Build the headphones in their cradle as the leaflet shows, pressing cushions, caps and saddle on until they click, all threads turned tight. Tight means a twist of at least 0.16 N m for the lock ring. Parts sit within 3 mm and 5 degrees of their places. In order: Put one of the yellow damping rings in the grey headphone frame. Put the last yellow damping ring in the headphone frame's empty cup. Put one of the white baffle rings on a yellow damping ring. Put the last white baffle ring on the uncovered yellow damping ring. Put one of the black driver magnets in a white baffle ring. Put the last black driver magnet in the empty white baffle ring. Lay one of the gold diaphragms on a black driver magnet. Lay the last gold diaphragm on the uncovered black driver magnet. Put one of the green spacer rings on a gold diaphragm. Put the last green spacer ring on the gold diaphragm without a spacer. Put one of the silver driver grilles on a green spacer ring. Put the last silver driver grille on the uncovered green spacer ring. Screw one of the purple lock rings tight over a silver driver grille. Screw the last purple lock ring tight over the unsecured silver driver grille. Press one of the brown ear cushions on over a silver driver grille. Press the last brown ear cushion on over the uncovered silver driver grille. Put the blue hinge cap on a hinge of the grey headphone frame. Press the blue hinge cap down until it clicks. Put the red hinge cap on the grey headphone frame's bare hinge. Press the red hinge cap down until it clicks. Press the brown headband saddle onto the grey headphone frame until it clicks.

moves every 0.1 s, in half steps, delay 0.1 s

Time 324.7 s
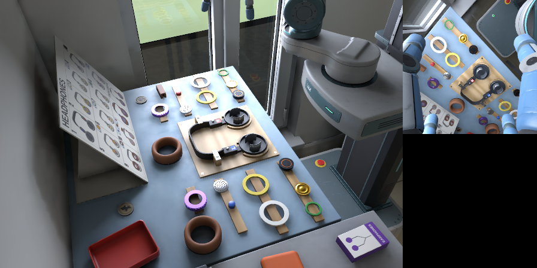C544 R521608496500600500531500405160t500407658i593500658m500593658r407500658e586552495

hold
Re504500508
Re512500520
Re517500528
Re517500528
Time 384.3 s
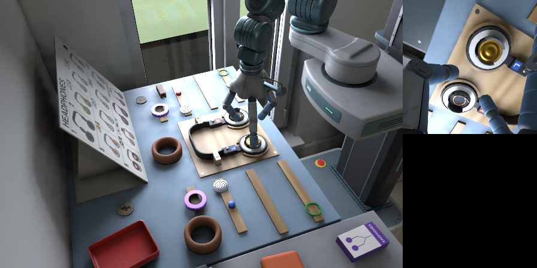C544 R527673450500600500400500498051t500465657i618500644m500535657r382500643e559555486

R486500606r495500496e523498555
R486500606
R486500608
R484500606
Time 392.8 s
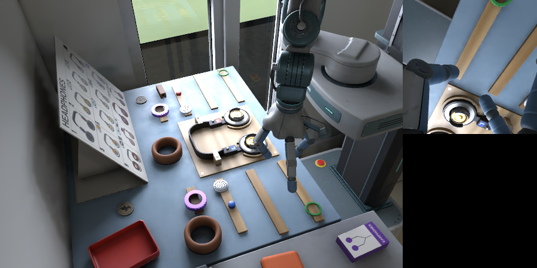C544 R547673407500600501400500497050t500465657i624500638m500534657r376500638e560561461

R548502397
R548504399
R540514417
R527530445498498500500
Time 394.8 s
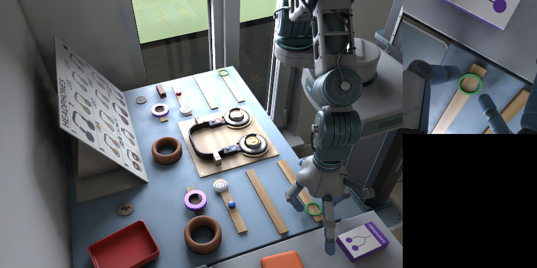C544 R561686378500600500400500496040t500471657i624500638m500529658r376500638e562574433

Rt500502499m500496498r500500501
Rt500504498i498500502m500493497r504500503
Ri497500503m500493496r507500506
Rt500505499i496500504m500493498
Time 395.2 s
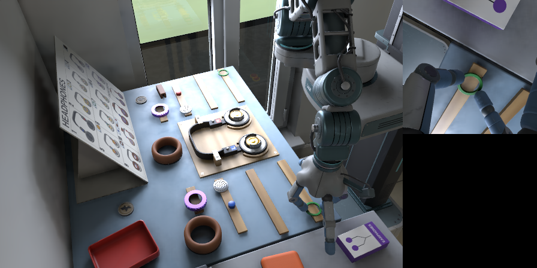C544 R561686378500600500400500496026t500477656i623500639m500522656r378500640e562574433

Rt500504499i494500505m500494498r506500505
Rt500503499i493500505m500494498r507500505
Rt500503498i493500505m500493497r507500505
Rt500504498i493500505m500492496r507500505
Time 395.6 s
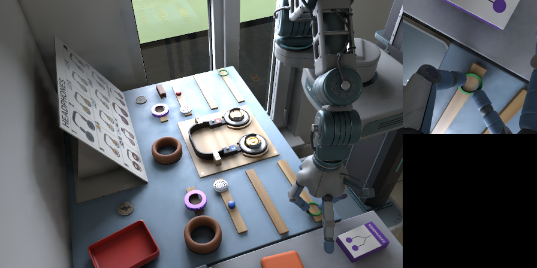C544 R561686378500600500400500496021t500480656i616500644m500519656r386500646e562574433

R500498500t500505498i493500505m500491496r507500505
R500478500i493500505r507500504
R498454504i493500504r507500504
R492442516i493500504r506500503e499474540
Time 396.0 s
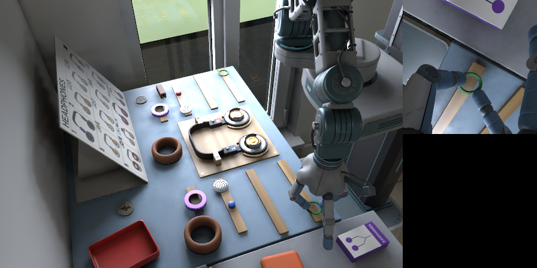C544 R561683378500600500400500496021t500479656i608500650m500519655r394500652e562573434

R481444534i492500504r506500503
R467462559i493500504r506500503
R454482579
R448496589500502498500
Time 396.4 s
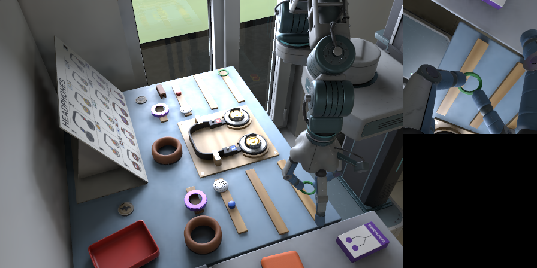C544 R556673387500600500400500496021t500479656i600500655m500519655r401500655e561567444

R448498591
R448500593502502500500
R448500593
R446500593
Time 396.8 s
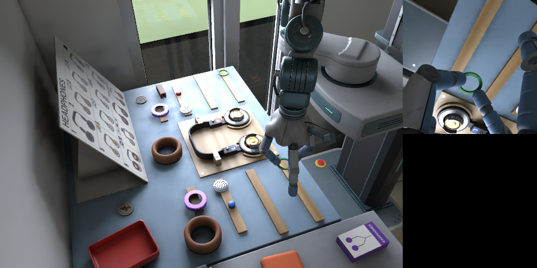C544 R545673406500600500400500497020t500479656i598500656m500519655r402500656e558562459

R446500593
R448502591
R452506585500502500500
R465516563e497504532
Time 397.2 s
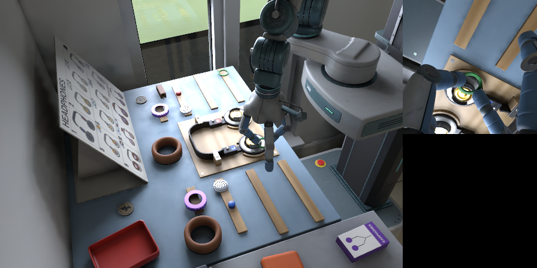C544 R534673426500600500400500497020t500479656i598500656m500519655r402500656e557558471

R477522540
R490516518
R496506506
hold
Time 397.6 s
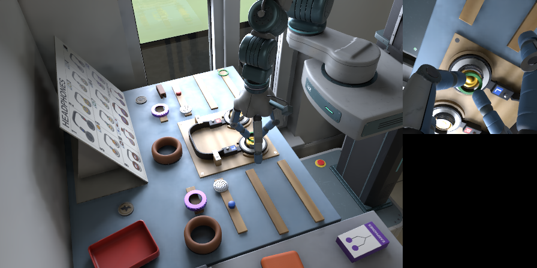C544 R529676433500600500400500498020t500479656i598500656m500519655r402500656e556559475

hold
hold
R500508498
R500514498
R498518500
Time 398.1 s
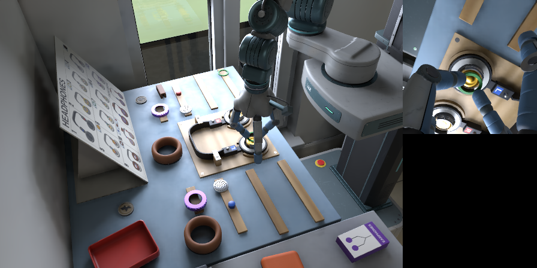C544 R530677433500600500400500498020t500479656i598500656m500519655r402500656e556559475

R498516502i499500500
R500510500t500502499i506500497m500496498r493500497
Rt500495500i515500491m500505500r483500490
Rt500491502i520500488m500511502r480500487
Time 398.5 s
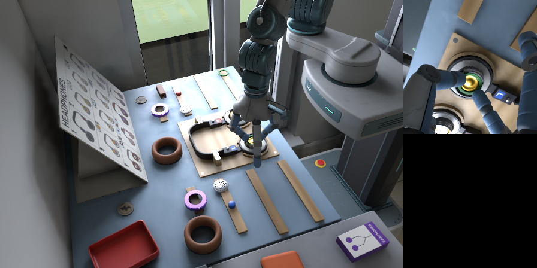C544 R529680433500600500400500498021t500479656i599500655m500519655r401500655e555561473

Rt500490502i518500488m500512503r484500489
Rt500494501i513500490m500508502r487500490
Ri508500493
hold
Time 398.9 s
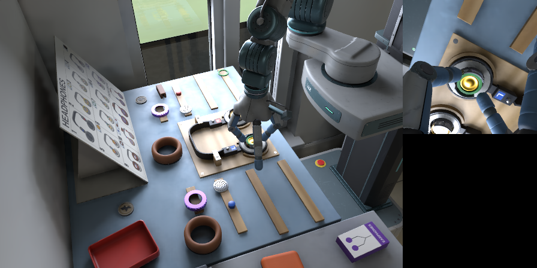C544 R529680433500600500400500498040t500470658i620500642m500529657r380500642e555561473

hold
hold
R500478504
R498458510t500496500m500504500
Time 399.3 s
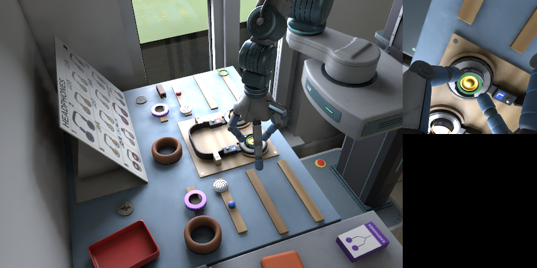C544 R529680433500600500400500498042t500469657i624500638m500530658r376500639e555561473

R493460534
R489478560
R486490584
R484496600
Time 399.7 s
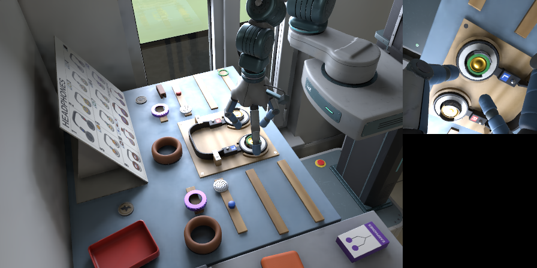C544 R528673442500600500400500498049t500466657i624500638m500534658r376500639e558557481

R482500608
R480500608502498500500
R482500606
R482500606
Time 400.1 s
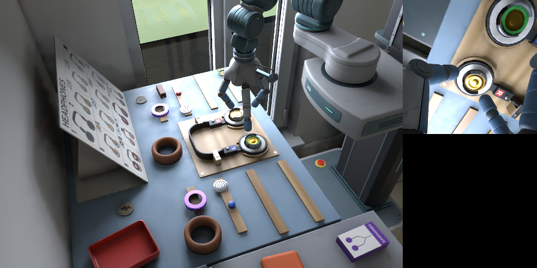C544 R524673464500600500400500497050t500465657i624500638m500534658r376500639e562554493

R482500608
R480500608
R480500606e513506542
R482500606
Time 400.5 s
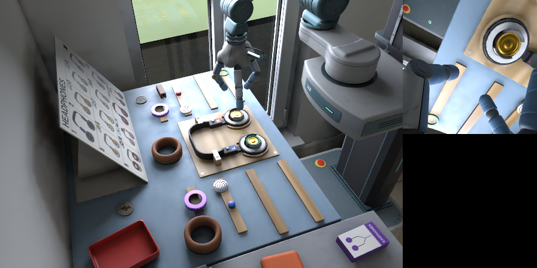C544 R520673487500600500400500497050t500465657i624500638m500534658r376500639e564554503

R482500608500500500500
R480500606
R482504604
R484508596502500500500
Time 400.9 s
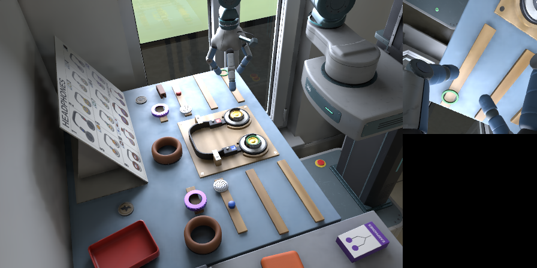C544 R516673510500600499400500496050t500465657i624500638m500534658r376500639e565555512

R488522570
R491532540
R496524516
hold
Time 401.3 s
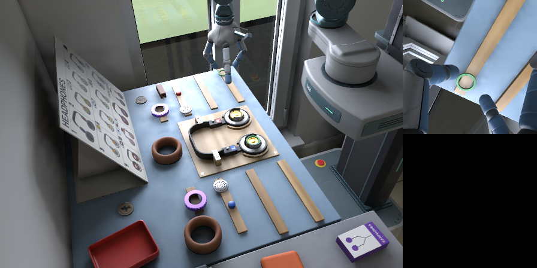C544 R514678523501600500400501496050t500465657i624500638m500534658r376500639e561558517

R500500500
hold
hold
R496500514
R489500526
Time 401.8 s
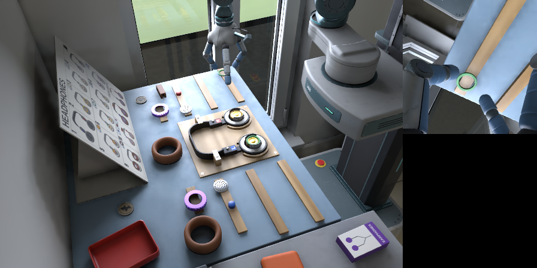C544 R513678523500600500400500496050t500465657i624500638m500534658r376500639e560559518

R492500522
hold
hold
hold
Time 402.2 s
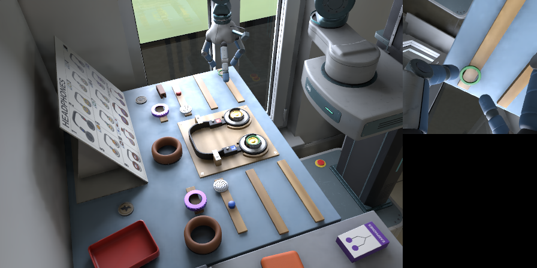C544 R512678526500600500400500496050t500465657i624500638m500534658r376500639e559559519

R500520500
R500538498
R500540498
R500528500e488516504
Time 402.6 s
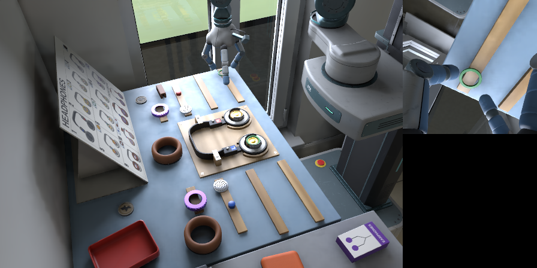C544 R512682526501600500400501496050t500465657i624500638m500534658r376500639e557561520

R500514500
hold
hold
Rt500506500m500493500
